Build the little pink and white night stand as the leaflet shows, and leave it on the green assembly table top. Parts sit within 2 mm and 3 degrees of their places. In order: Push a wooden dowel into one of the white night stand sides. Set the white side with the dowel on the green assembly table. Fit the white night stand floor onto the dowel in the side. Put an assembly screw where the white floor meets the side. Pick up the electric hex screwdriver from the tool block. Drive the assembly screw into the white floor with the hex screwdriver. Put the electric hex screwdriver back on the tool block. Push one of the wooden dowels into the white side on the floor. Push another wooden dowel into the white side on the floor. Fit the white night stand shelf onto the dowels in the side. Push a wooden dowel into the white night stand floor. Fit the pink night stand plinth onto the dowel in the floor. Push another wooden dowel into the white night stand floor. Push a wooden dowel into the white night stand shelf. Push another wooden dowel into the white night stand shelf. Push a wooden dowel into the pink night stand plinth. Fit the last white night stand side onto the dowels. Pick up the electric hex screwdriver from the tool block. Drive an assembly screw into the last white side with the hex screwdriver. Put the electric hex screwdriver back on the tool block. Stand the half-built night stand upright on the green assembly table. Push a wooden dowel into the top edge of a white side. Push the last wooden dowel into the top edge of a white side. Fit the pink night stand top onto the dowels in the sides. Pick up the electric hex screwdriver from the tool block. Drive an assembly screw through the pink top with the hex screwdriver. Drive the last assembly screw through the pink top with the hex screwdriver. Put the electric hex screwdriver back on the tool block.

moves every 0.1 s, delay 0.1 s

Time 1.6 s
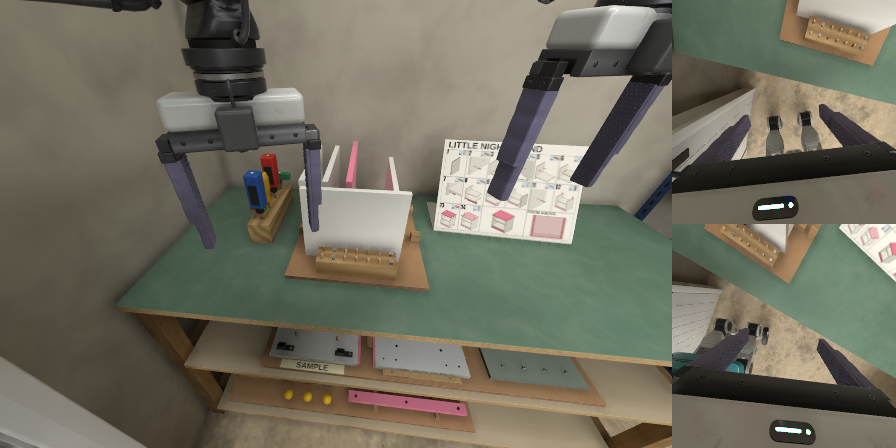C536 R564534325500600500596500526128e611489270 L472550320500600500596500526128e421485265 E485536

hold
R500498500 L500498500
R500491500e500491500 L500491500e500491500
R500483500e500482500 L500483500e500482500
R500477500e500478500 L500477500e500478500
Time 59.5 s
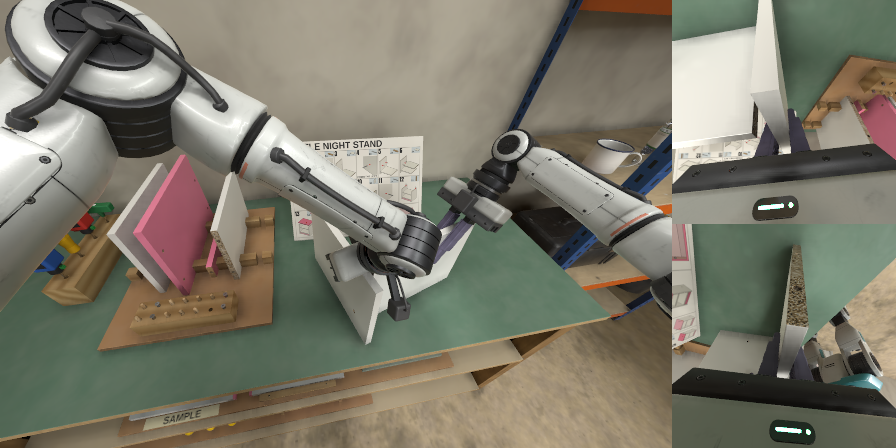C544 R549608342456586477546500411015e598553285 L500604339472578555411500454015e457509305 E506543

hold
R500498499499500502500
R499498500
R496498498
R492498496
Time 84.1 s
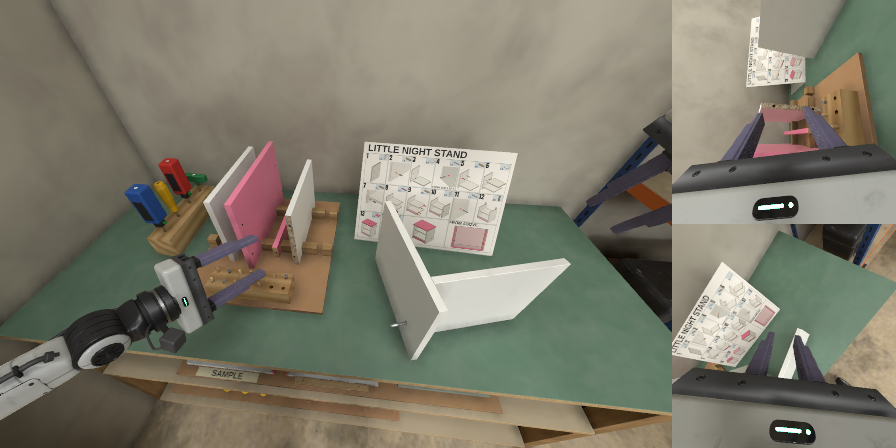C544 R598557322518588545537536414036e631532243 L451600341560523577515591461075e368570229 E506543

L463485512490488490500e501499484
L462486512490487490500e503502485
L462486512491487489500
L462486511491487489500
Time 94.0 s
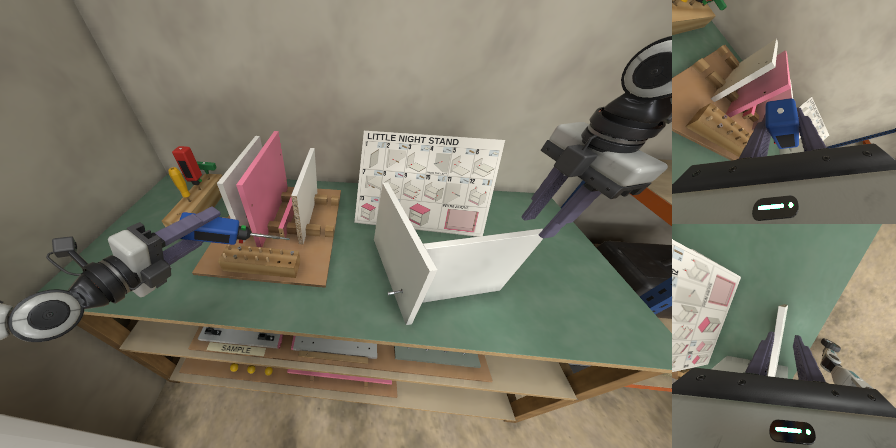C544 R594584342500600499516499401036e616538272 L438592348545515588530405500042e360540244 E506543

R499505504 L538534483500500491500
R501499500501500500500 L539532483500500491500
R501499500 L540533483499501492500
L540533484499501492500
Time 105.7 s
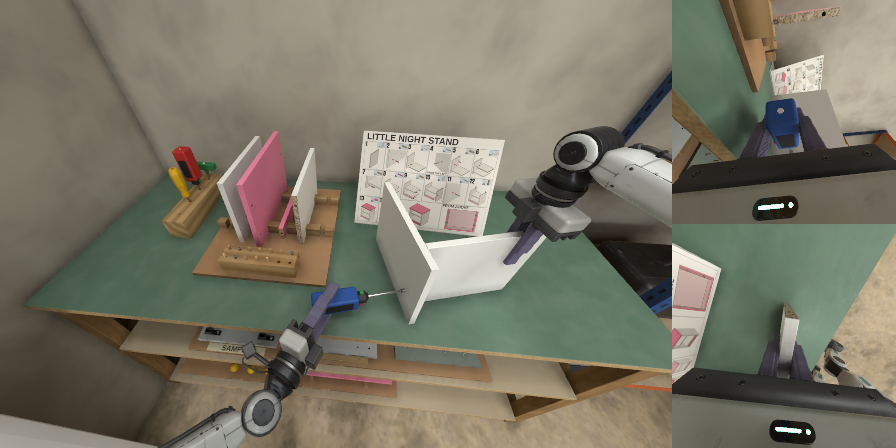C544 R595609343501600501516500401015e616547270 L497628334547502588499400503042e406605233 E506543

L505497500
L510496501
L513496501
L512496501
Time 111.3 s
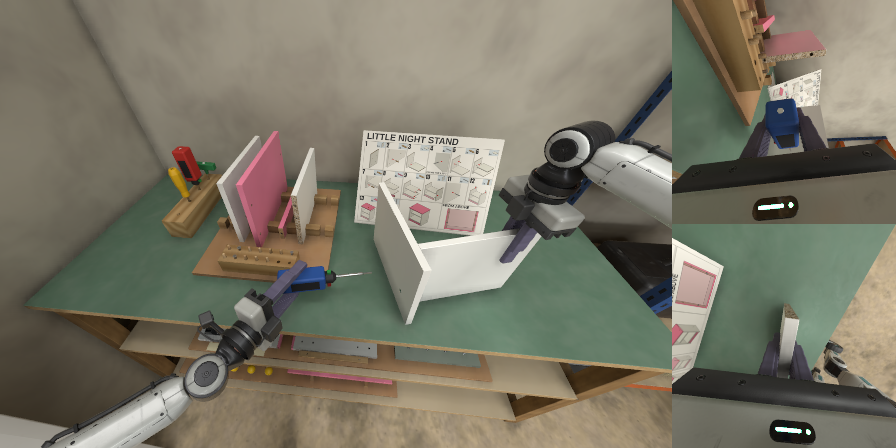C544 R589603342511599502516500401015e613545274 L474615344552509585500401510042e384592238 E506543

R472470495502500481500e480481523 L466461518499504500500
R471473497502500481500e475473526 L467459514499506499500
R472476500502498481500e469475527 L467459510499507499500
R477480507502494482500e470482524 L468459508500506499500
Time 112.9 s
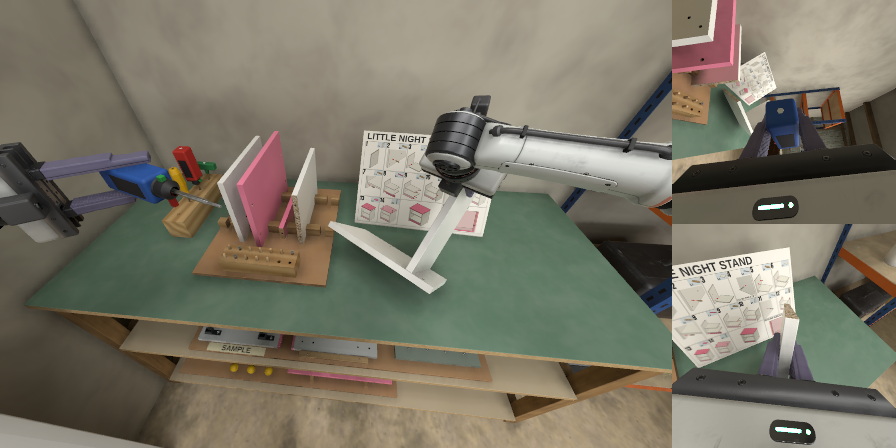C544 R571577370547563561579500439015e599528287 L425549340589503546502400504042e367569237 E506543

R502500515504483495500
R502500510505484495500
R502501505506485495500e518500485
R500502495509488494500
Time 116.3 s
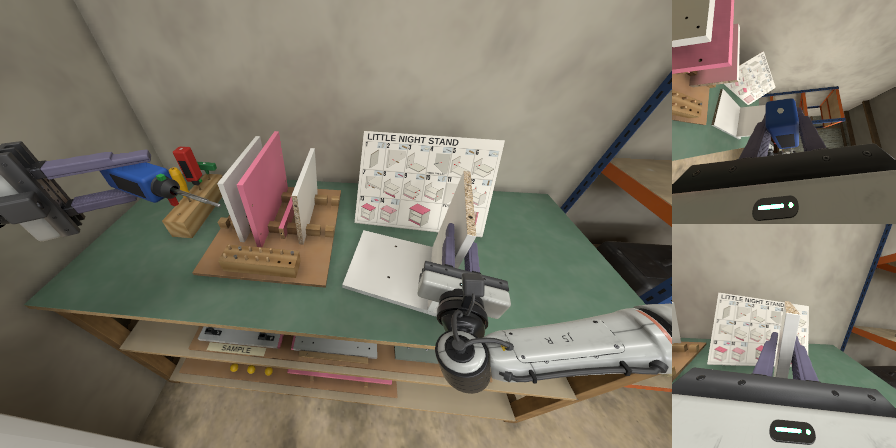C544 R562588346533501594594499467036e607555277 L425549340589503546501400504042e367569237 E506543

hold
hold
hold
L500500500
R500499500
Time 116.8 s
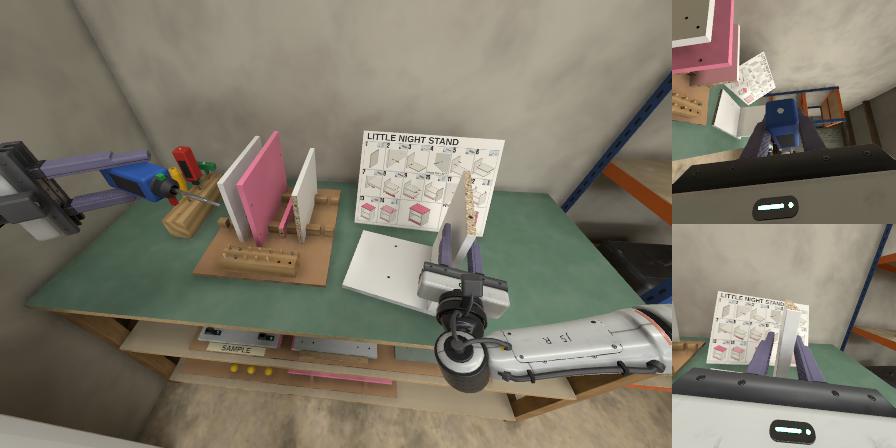C544 R562588346533501594594499467036e607555277 L425549340589503546501400504042e367569237 E506543

hold
R500497500
R500480500e507498494
R500459500e512490492
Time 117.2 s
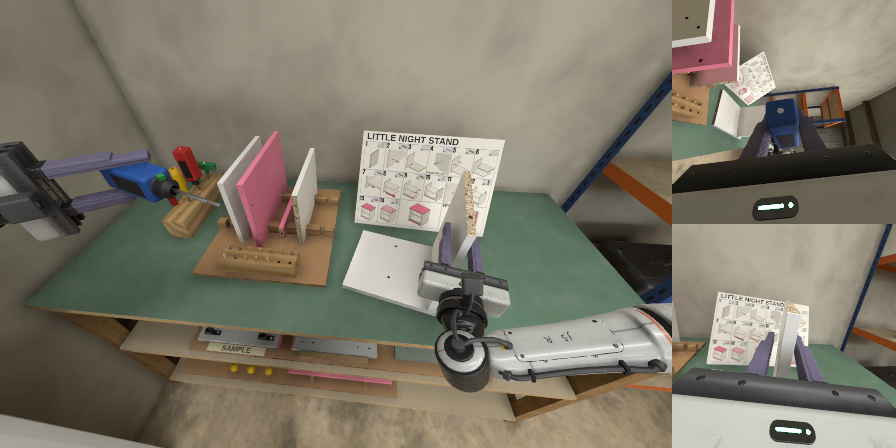C544 R562585346533501594594499467036e609554276 L425549340589503546501400504042e367569237 E506543

R500449500e511480496
R502448501499501500500e510475498
R513462504495504500500e509476496
R524478505490507499500
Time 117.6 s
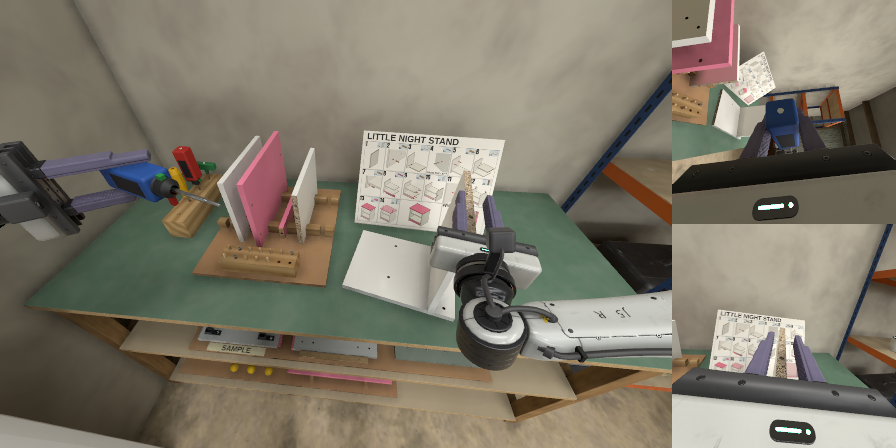C544 R566563347537507593593496463036e613544274 L425549340589503546501400504042e367569237 E506543

R531489506487509498500
R534494505485510498500
R534497503485510499500e507479493
R534498501485510500500e507479494
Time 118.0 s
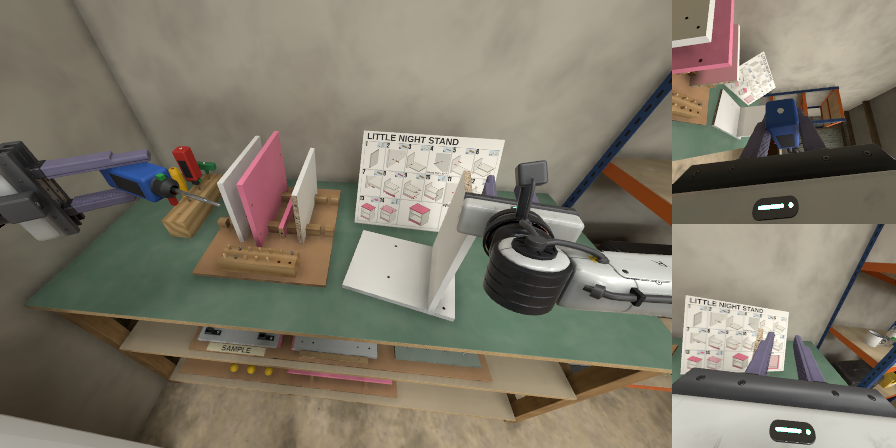C544 R578561349548523584588486454036e617536270 L425549340589503546501400504042e367569237 E506543

R534499497484509501500e508485490 Le500500500
R534500493483508503500e511489485
R531500488484506505500e512490482
R526500483484504507500
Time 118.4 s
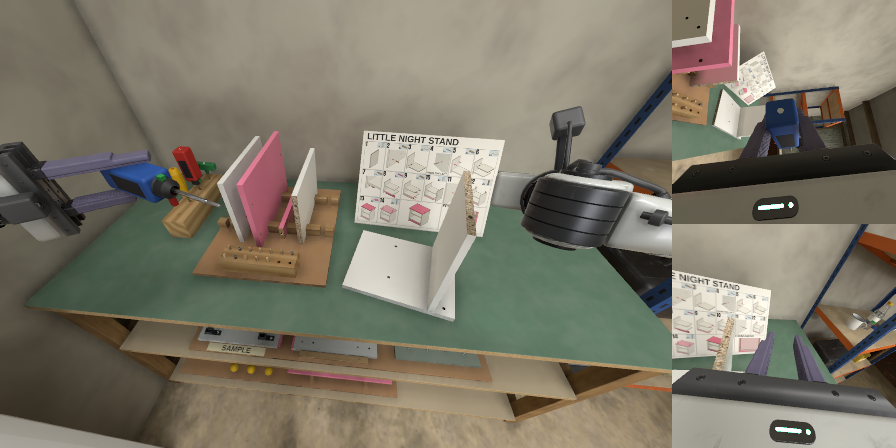C544 R593561346556544570583478448036e622531264 L425550340589503546501400504042e368569237 E506543

R518499480485501509500
R510498479486499511500
R505496477487497513500
R502496476488496514500
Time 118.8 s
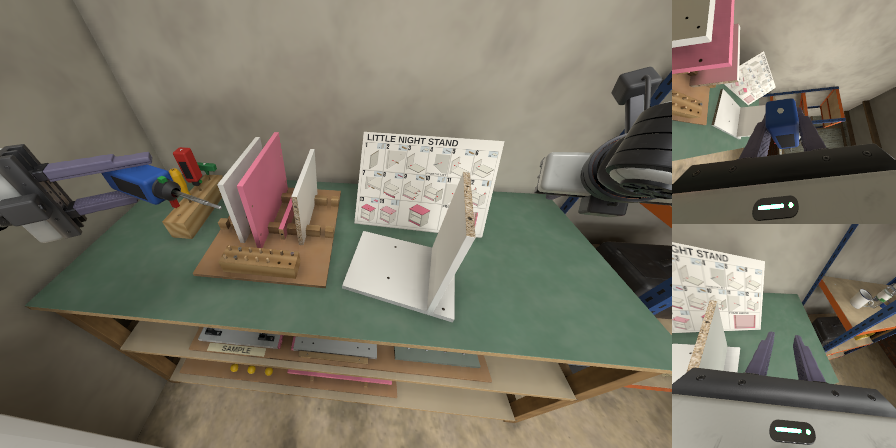C544 R598560336543569558588482455036e627528254 L425550340589503546501400504042e368569237 E506543

R500496476489496514500
R499496476489496514500
R497495475489495514500
R497496475490495513500
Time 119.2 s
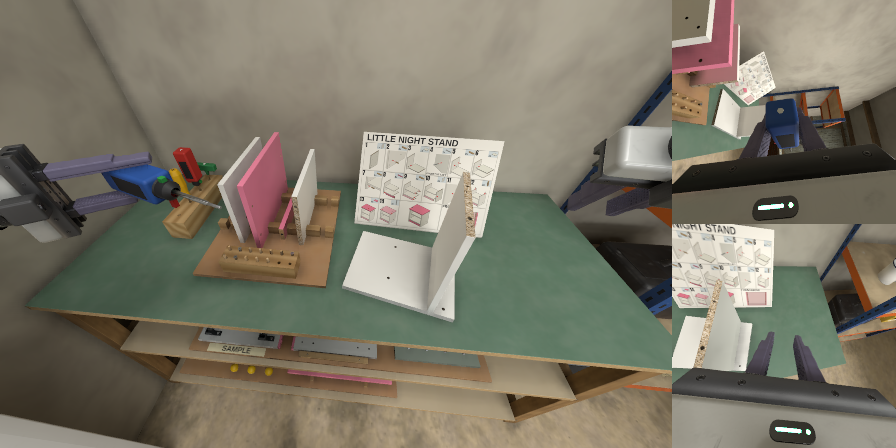C544 R598558326526583549593493463036e631528244 L425550340589503546501400504042e368569237 E506543

R498497484494497509500
R499499494
R500501499499500500500
R500501500
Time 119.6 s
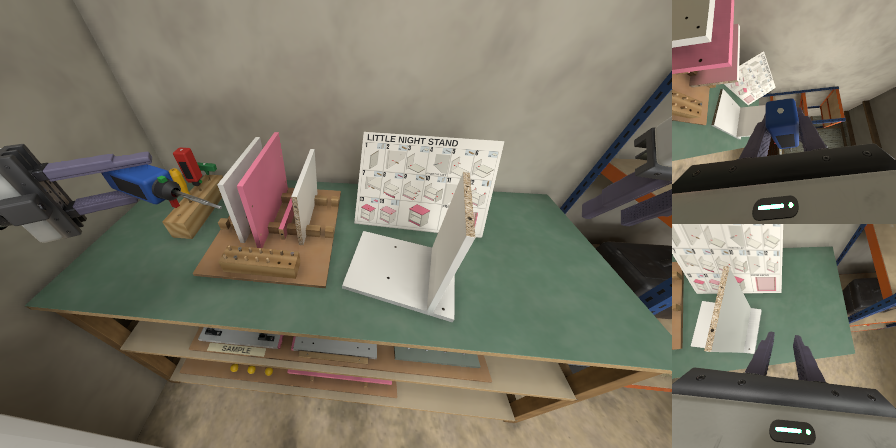C544 R597557322518588545594498466036e632528241 L425550340589503546501400504042e368569237 E506543

hold
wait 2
R501501500 L500499499
hold
R501500500
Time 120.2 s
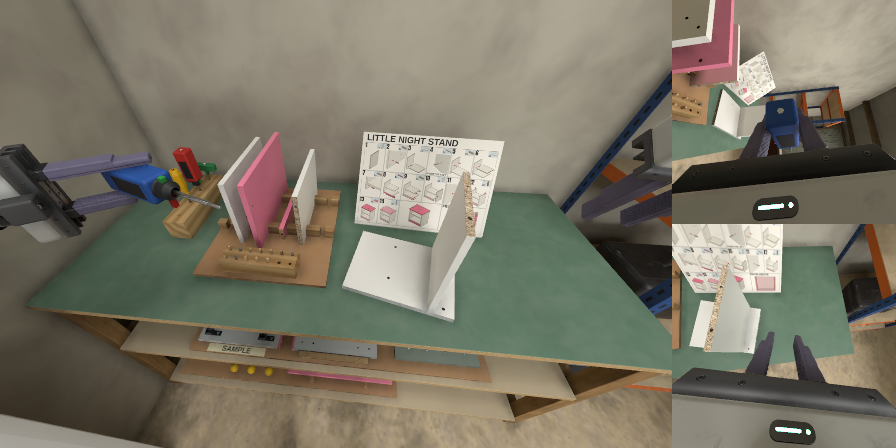C544 R598558322518588544594498466036e632528241 L425550340589503546501400504042e368569237 E506543

hold
hold
B504500500
B516500500
B531500500
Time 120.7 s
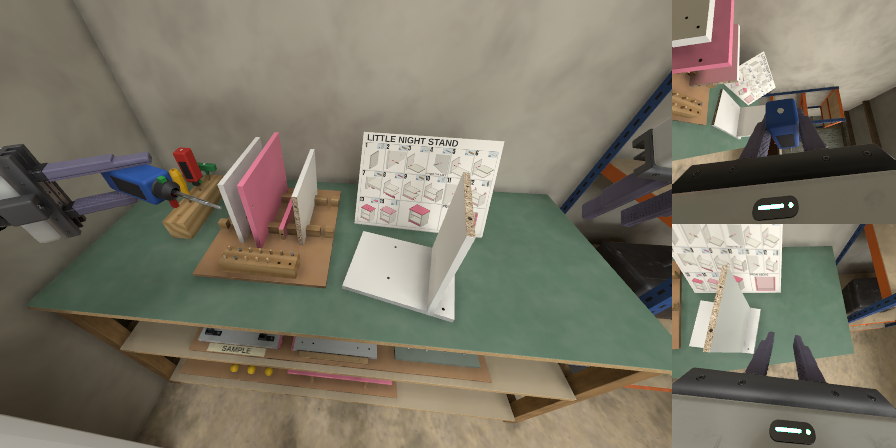C543 R598557322518588545594498466036e632528243 L425550340589503546501400504042e368570239 E506543

B540500500
B540500500
B531500500
B515500500
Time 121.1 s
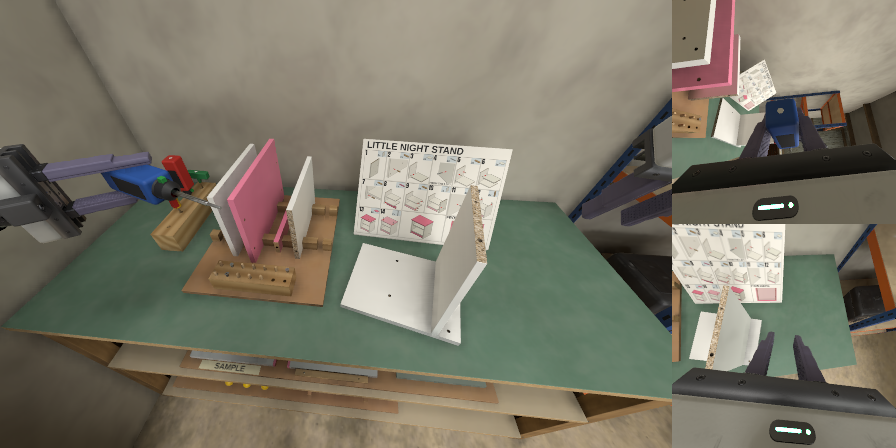C544 R598558322518588544594498466036e632528242 L425550340589503546501400505042e368569238 E506543

hold
hold
hold
hold
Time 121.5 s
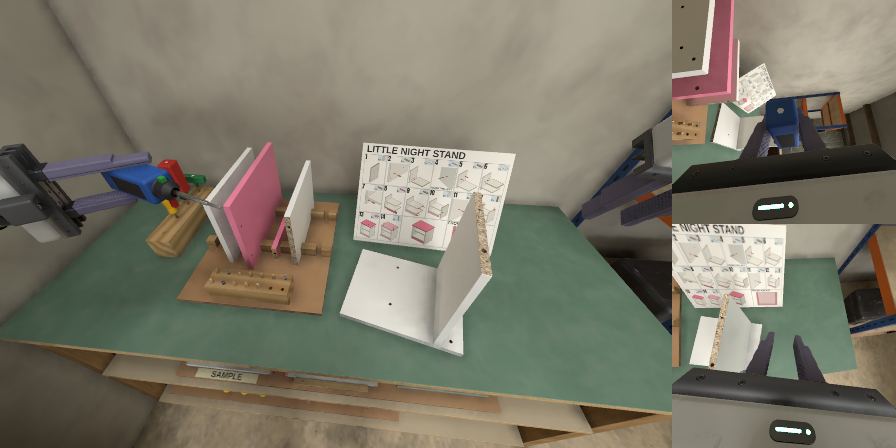C544 R598557322518588544594498466036e632528241 L425550340588503546501400504042e368570237 E506543

hold
hold
L492505507503499507500
L483511516505499514500
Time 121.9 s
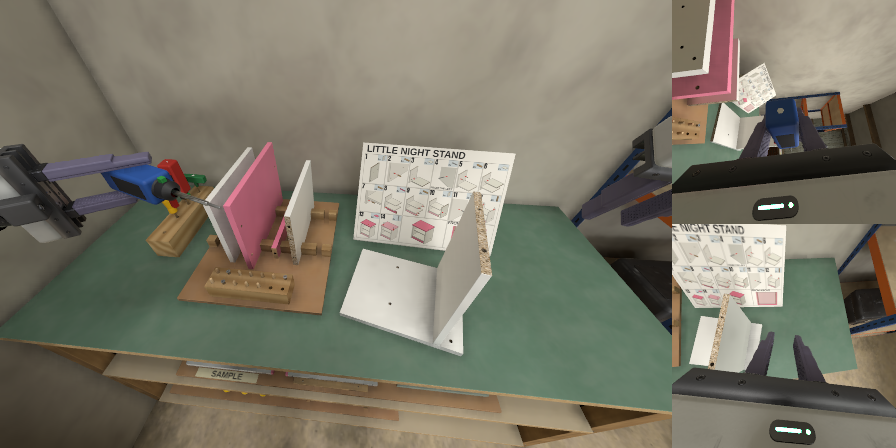C544 R598557322518588544594498466036e632528241 L425550340588504547503400504042e367568238 E506543

L479513520506499517500
L479512519506498517500
L480512518506498517500
L480512519506498517500
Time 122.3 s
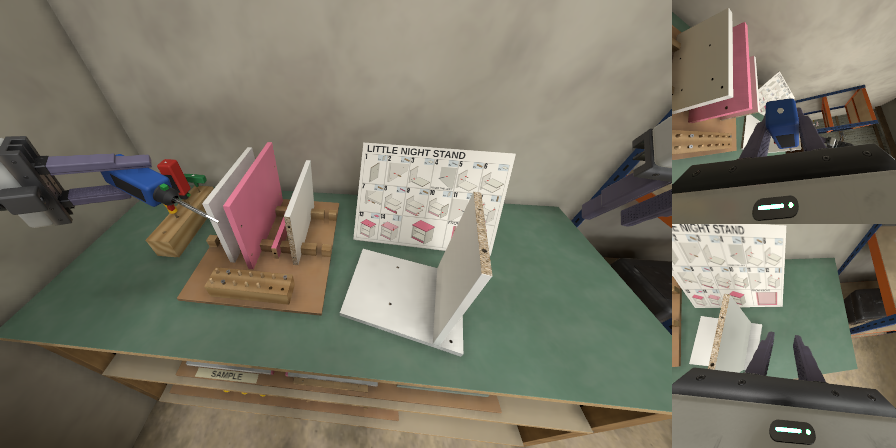C544 R598557322518588544594498466036e632528241 L416556349584522549528404495042e364560244 E506543

L479512520507498517500e494477510
L479512519507498517500e495478509
L479511519506499517500e498483510
L478510519506498516500e499487510
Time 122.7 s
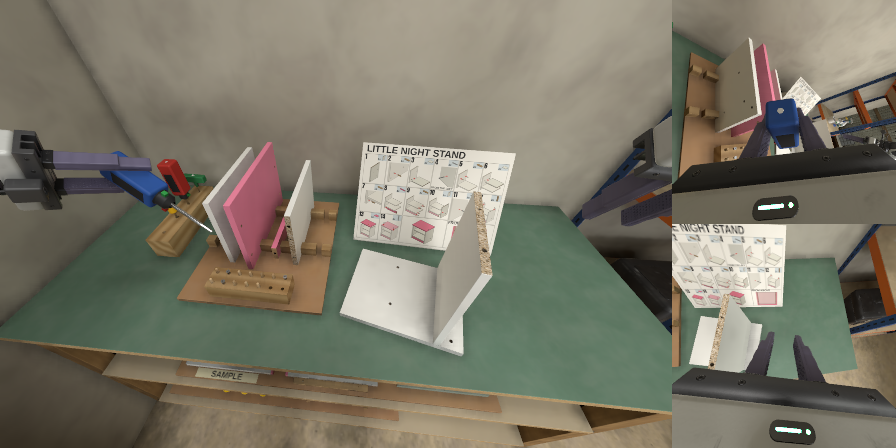C544 R598557322518588545594498466036e632528241 L405563358574540554555418485042e362551248 E506543

L478511519506498516500e501494510
L478511519506498517500e502498511
L479510520506499517500
L478510520507499517500
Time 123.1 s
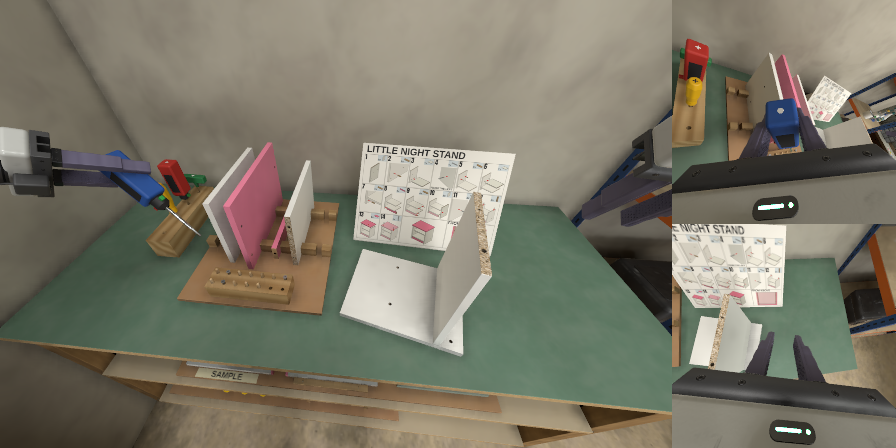C544 R598557322518588544594498466036e632528241 L397567366562551560572434480042e363550254 E506543

L478510520507498517500
L478510519507498516500
L478509519507498516500
L478509519506498517500
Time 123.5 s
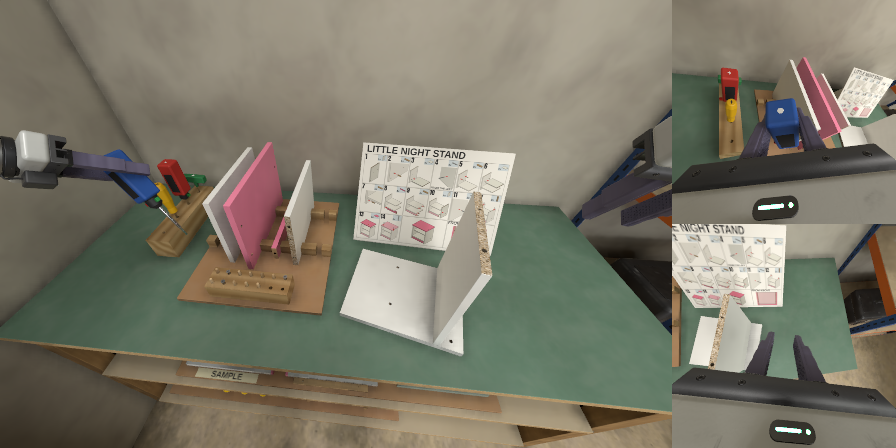C544 R598557322518588544594498466036e632528241 L387572374547558566587457476042e365552258 E506543

L478508519506498517500
L478509519506499517500
L477509519507499517500
L479510518507499516500
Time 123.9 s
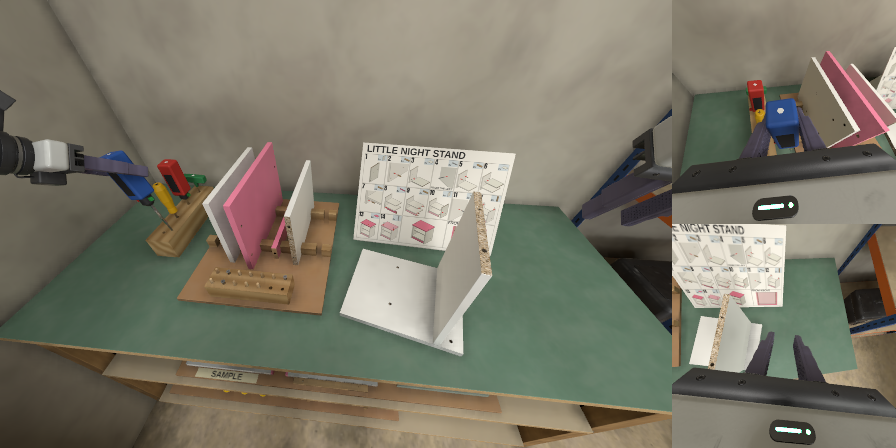C544 R598557322518588544594498466036e632528241 L377577383530562573595483475042e367553262 E506543

L485515513504498511500
L491517507502499506500
L496512502501500503500
L498505500
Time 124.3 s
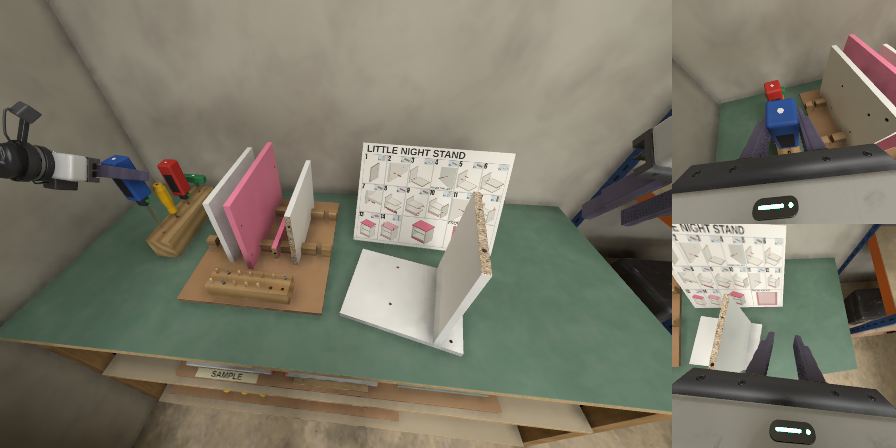C544 R598557322518588544594498466036e632528241 L371584388520561577597499476042e368556263 E506543

hold
hold
hold
hold
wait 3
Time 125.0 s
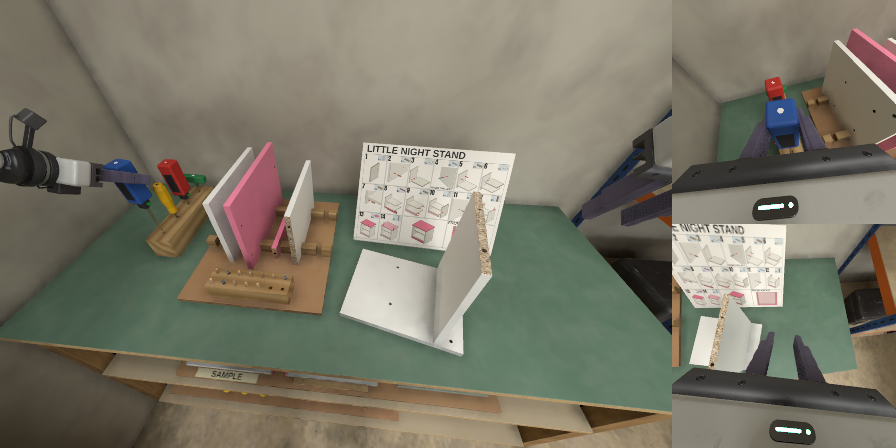C544 R598557322518588544594498466036e632528241 L371584388520561577597499476042e368556263 E506543

L501501499500500501500
L502504499
L502508499
L501509499
L500509499
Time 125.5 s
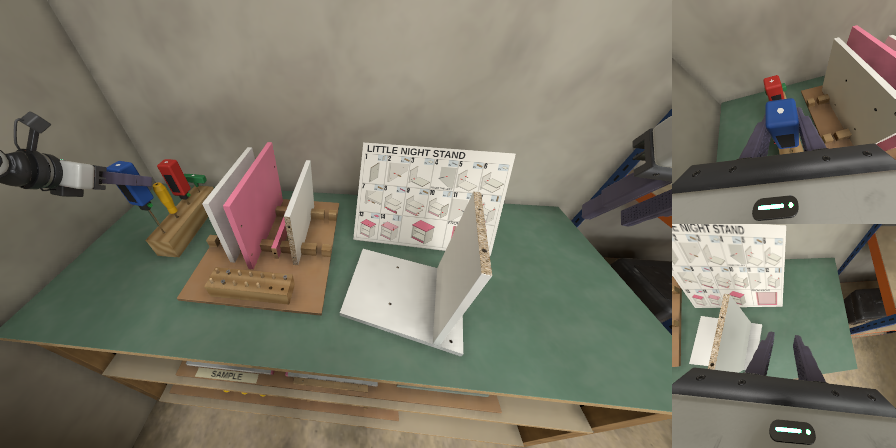C544 R598557322518588544594498466036e632528241 L372587388519561577597500476042e368557262 E506543

L500508500
L500505500
hold
hold
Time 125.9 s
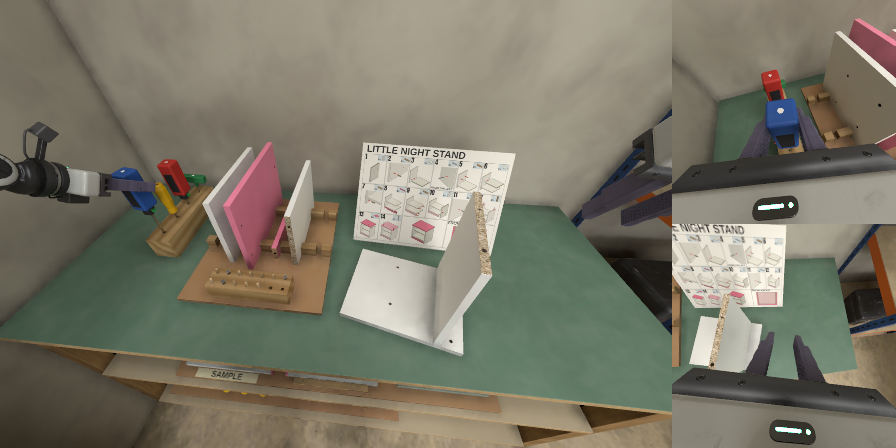C544 R598557322518588544594498466036e632528241 L372590388519561577597500476042e369558262 E506543

L500518500
L500535500
L501533500
L500520499499499500533
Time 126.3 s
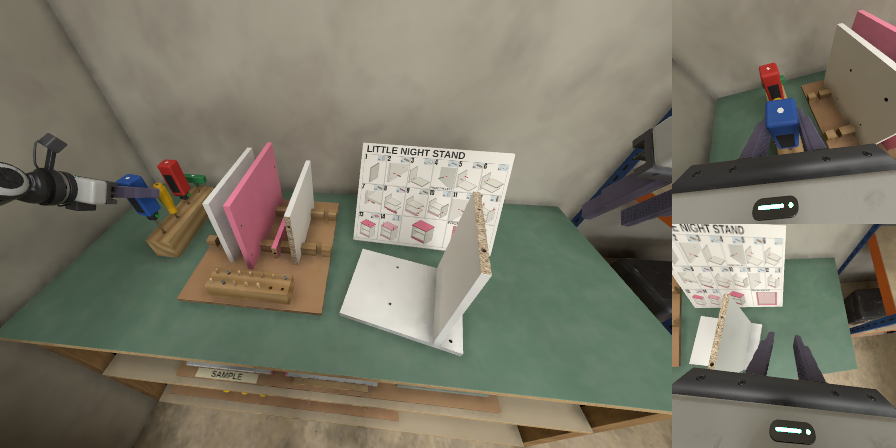C544 R598557322518588544594498466036e632528241 L372600388519561577597500476042e370562262 E506543

L500506499
hold
hold
hold
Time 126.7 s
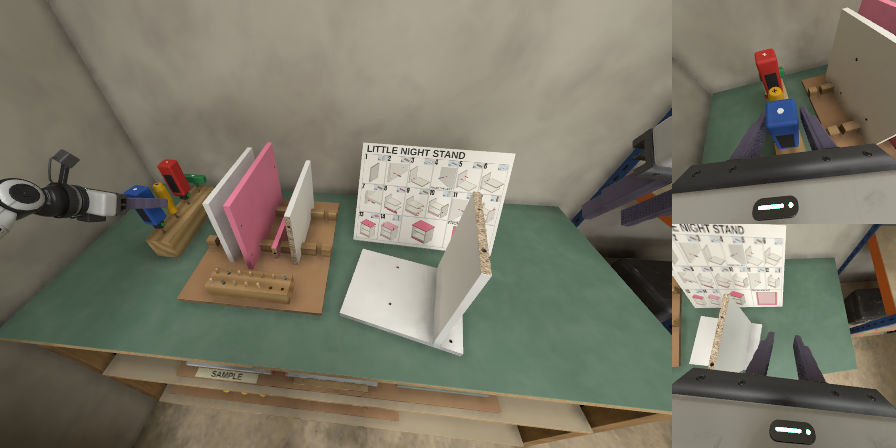C544 R598557322518588544594498466036e632528241 L371602388518561577597500477075e370563262 E506543

hold
L499498497
L495487484e487484483
L492475470e478468468
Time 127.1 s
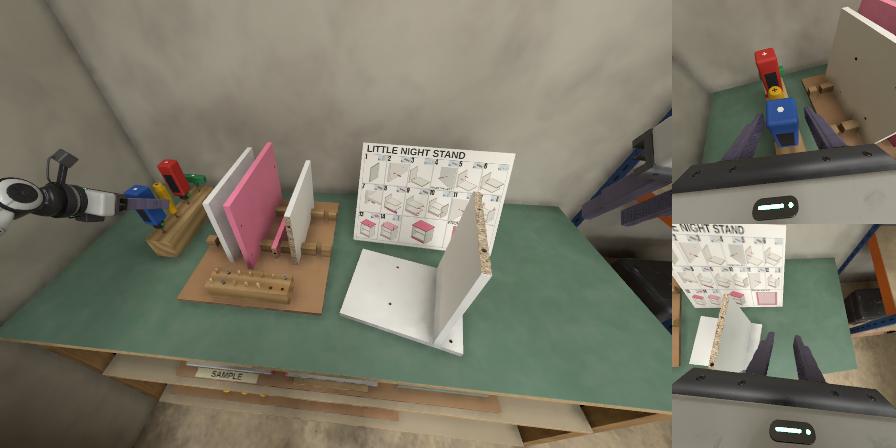C544 R598557322518588544594498466036e632528241 L371600385518562576597500477075e368560259 E506543

L492469468
L494469472500501500500
L497475481e489448481
L500487491e495465493
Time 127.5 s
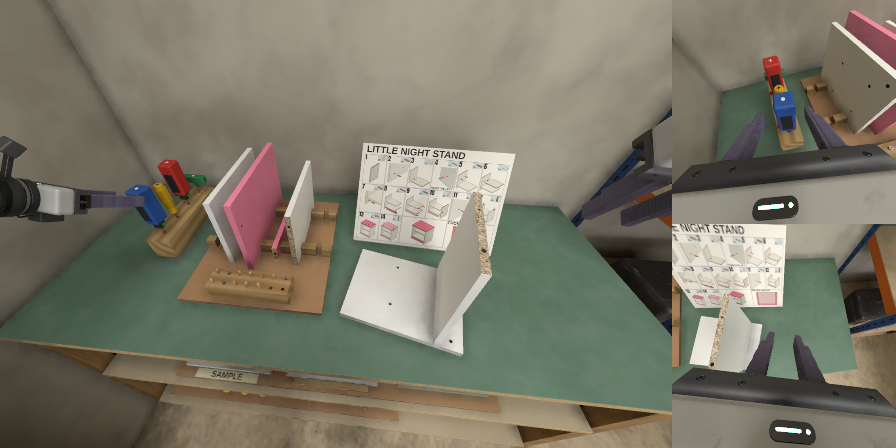C544 R598558322518588544594498466036e632528241 L368588373518562577597501476075e360540247 E506543

Le499489499
hold
hold
L504500498500500500460
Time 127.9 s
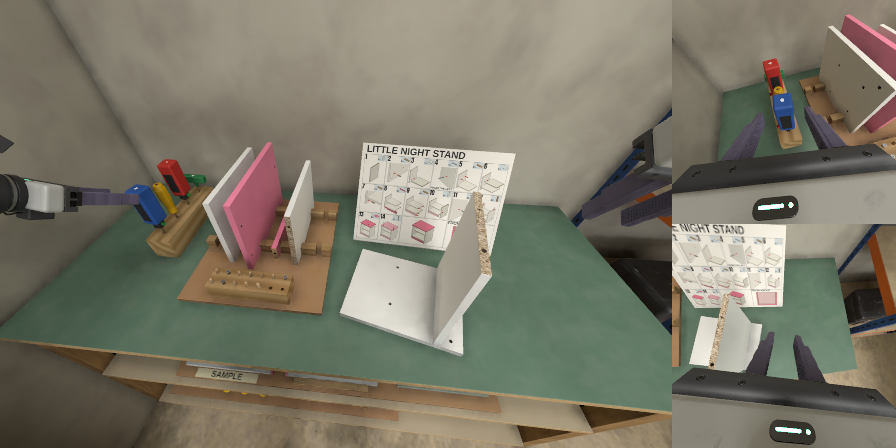C544 R598557322518588544594498466036e632528241 L368587373519562577597500476075e360537247 E506543

Re501500500 L519500490498500500460e499482495
L534503482496499501460e499476492
L544508481495499501460e500483494
L549517483494499500475e500498500
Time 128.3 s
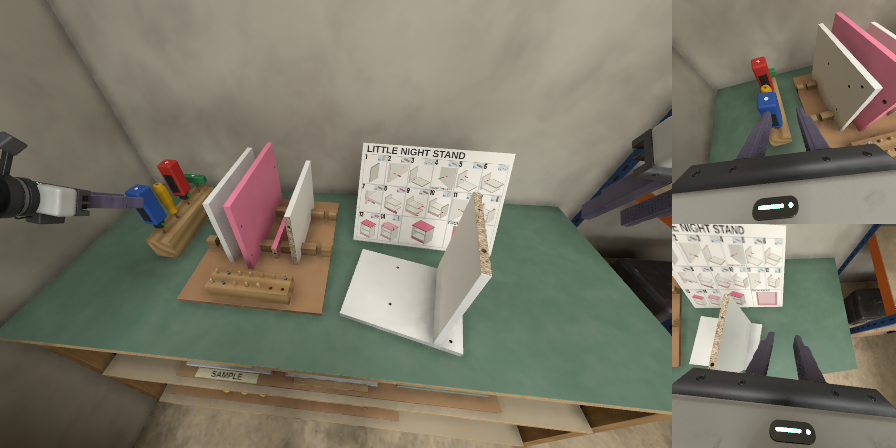C544 R598558322518588545594498466036e632528241 L381589367517565574597500477035e360529244 E506543

L550520485494499500500
L551519485495499500500
L550518485495499500500
L550518485495499501500
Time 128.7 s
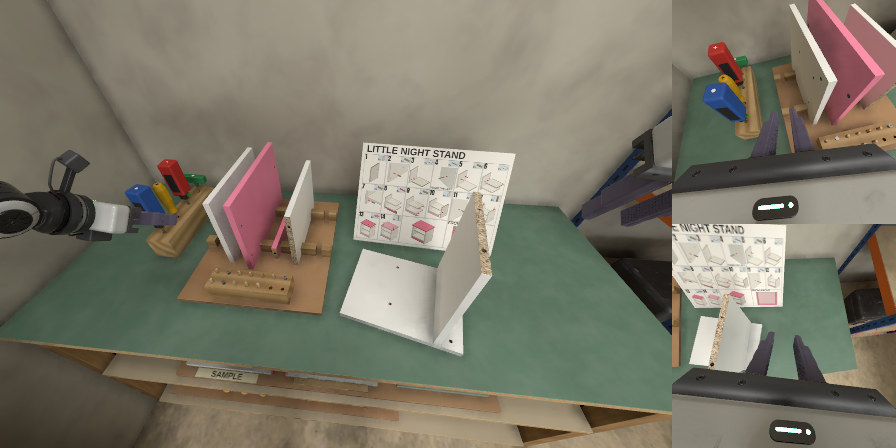C544 R598557322518588544594498466036e632528241 L406598359515572568598499479022e360537247 E506543

L549518486494499501500
L549518486492498501500
L550519486491498501500
L550519486490498502500
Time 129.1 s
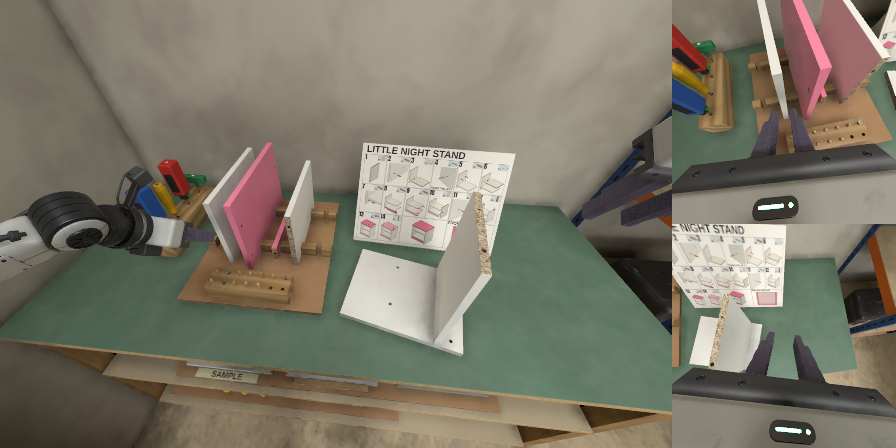C544 R598557322518588544594498466036e632528241 L428606353512580559598498482022e367560257 E506543

L550519486488497502500
L550519487486497502500e541532543
L550520487485497503500e546525544
L547520487486497503500
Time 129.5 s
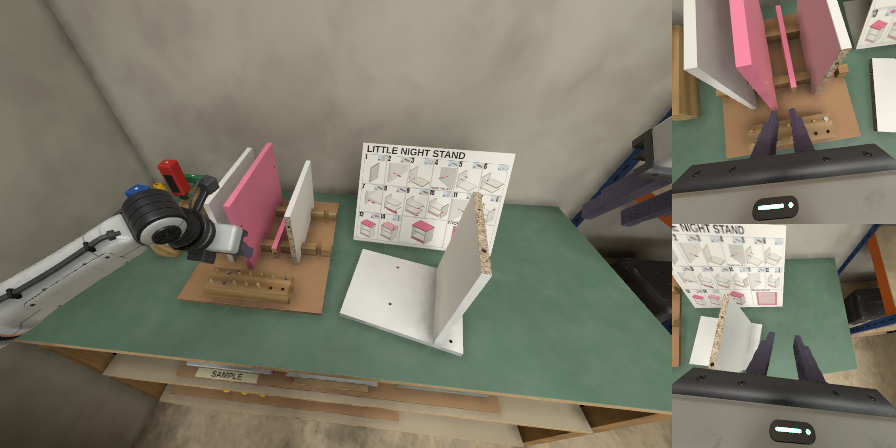C544 R598557322518588544594498466036e632528241 L447613348507589544599499486022e385575275 E506543

L534521490489498502500
L519520494493499501500
L508512497
L503505499499500500500
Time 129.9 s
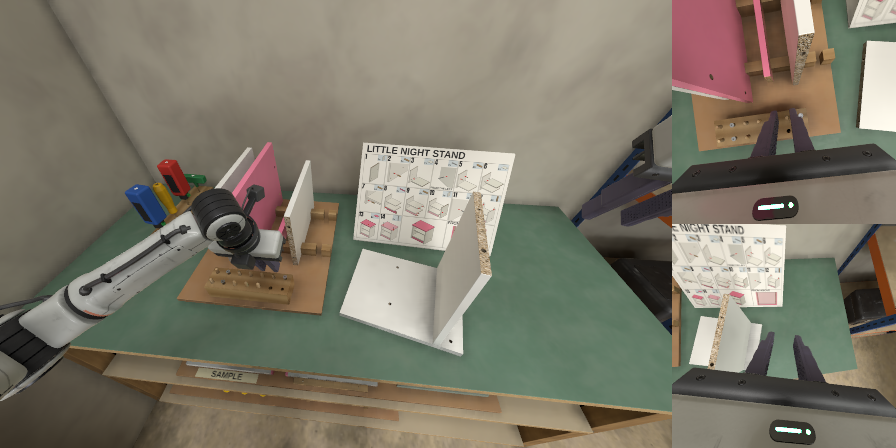C544 R598557322518588544594498466036e632528241 L457621345504594534599500489022e395579281 E506543

hold
hold
hold
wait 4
L500508501
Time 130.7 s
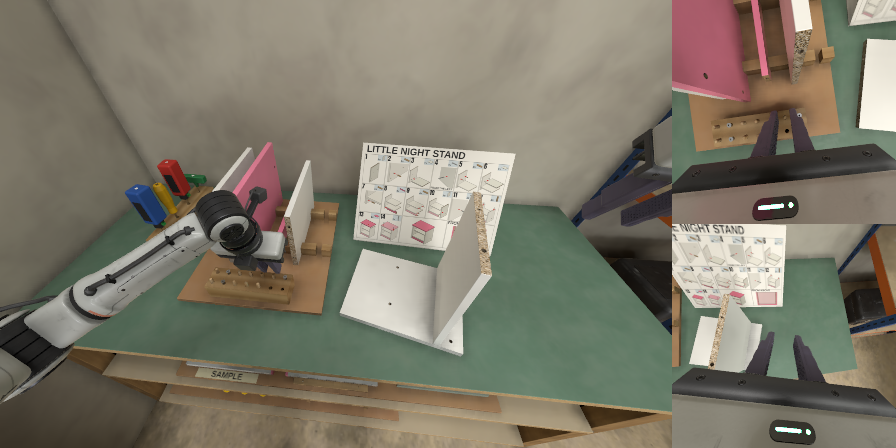C544 R598557322518588544594498466036e632528241 L458621345504594534599500489022e396580282 E506543

L500515501
L500515500
L500511500
hold
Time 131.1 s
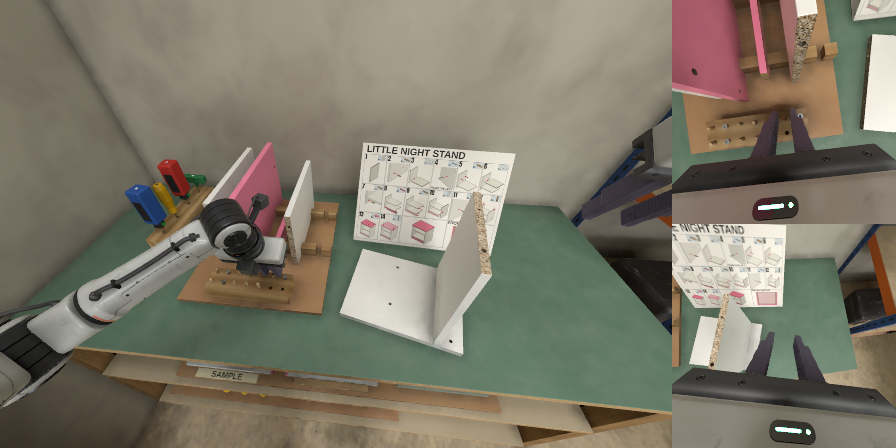C544 R598557322518588544594498466036e632528241 L458627345504594534599500489022e396581280 E506543

L500502500
L500500500500500500478
hold
hold
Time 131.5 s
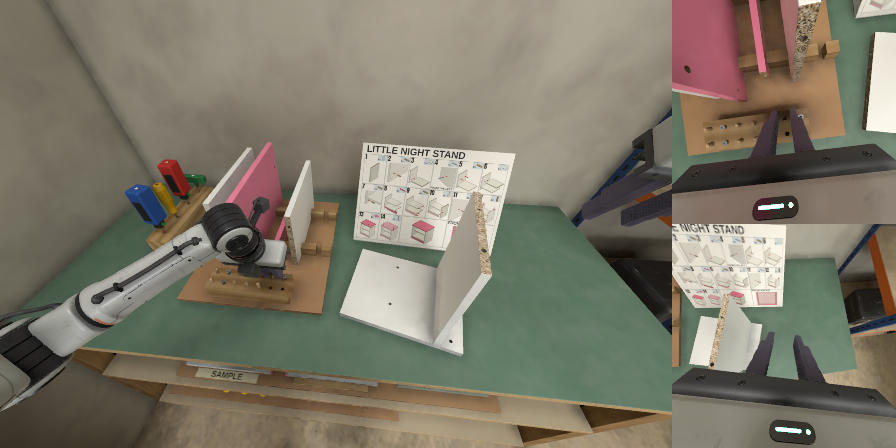C544 R598557322518588544594498466036e632528241 L458627345504594534599500489008e396581280 E506543

hold
hold
hold
L500498500
L500486500
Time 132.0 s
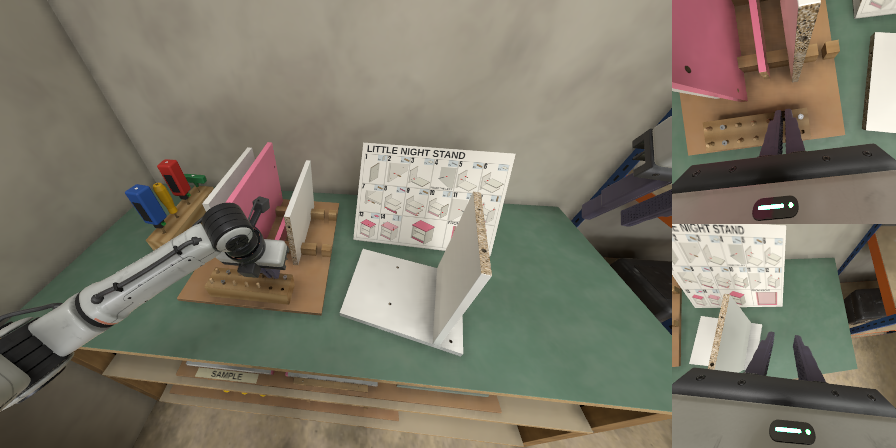C544 R598557322518588544594498466036e632528241 L458627345504594534599500489006e396581280 E506543

L504475499
L521480496500502500500
L541493493500504500500
L551501492500504500500
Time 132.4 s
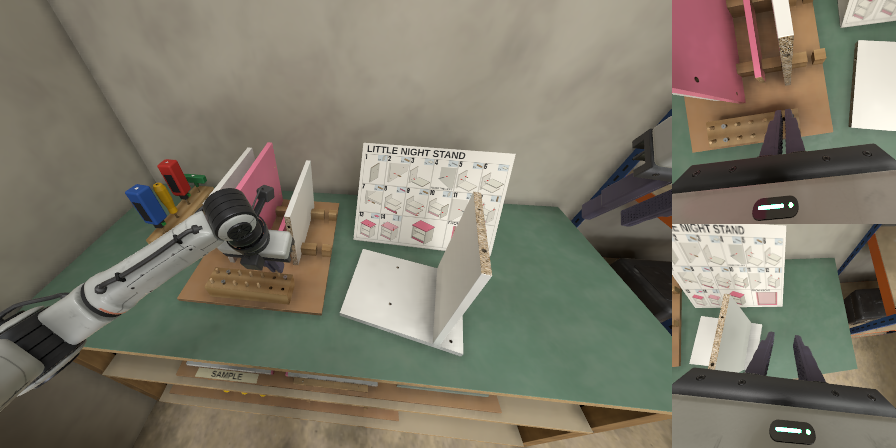C544 R598557322518588544594498466036e632528241 L467620344505594534599500486006e402581285 E506543

L554504491500504500500
L555505491500505500500
L555505491501505500500e540503512
L554505491501505500500e540501510
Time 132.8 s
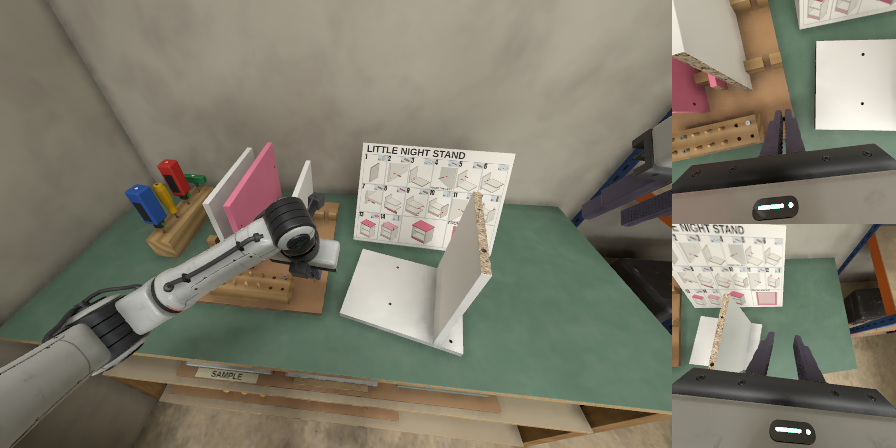C544 R598557322518588544594498466036e632528241 L494622339507594534598501478006e420584291 E506543

L554505490500505500500e542501507
L555505491500505499500e543499505
L555505491500505499500
L555505491501505499500
